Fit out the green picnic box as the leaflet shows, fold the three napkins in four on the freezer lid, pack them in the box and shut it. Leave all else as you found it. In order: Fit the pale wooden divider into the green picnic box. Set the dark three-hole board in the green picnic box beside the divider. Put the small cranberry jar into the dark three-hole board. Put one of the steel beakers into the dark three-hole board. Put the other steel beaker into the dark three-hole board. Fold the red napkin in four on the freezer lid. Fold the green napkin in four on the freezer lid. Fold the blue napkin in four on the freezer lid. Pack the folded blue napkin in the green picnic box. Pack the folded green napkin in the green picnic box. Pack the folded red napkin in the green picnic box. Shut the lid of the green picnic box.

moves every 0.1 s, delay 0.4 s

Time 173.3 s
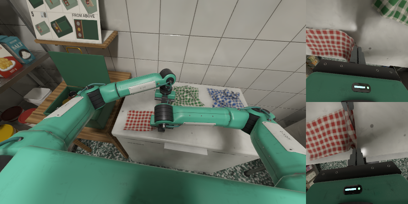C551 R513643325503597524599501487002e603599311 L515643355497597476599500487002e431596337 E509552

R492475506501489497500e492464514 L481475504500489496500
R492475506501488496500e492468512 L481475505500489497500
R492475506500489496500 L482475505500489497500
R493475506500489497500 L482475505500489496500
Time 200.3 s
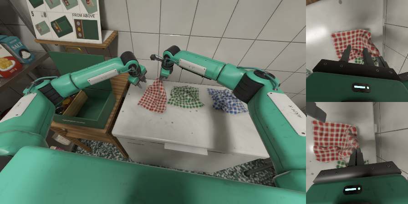C551 R514626406479594525513477597002e591568325 L483626389520594529557465574038e393583328 E509552

L503505484502513507500
R501498498499500500500 L508509487502513506500
R501499498 L512511488502513506500
L512512489502513506500
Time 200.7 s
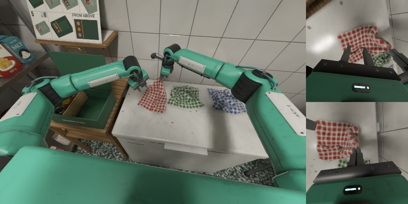C551 R515626406478596520513483598002e589568326 L484627383515595528572470563038e393583328 E509552

L512512490503513505500
L512513489503513505500
L511513489502513506500
L511512489502513506500e512500506
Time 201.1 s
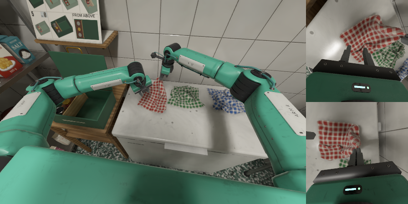C551 R515626405478596517513486598002e588567326 L488632377511595528587478543038e395583329 E509552

L512512490503513506500
L512512490503513505500
L512512489502513505500
L511512489503513506500
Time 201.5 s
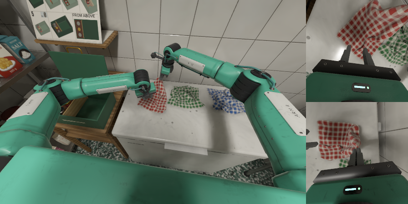C551 R515626405478596517513486598002e588567326 L493638372508595530596484524038e399585331 E509552

L511512489503513506500
L512513489502513505500
L509510492502510504500
hold
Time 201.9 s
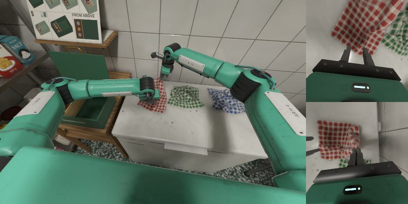C551 R515625405478596517513486598002e588567326 L497643369506595532599491506038e404585333 E509552

hold
hold
hold
L500507500
